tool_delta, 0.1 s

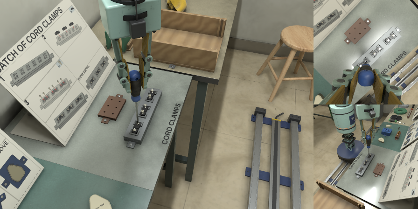R -57 516 595, 0 100 0, 93 0 36, 32. Camera 726, 0 71 70, 100 0 0

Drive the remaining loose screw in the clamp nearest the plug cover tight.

R500499505500500541468
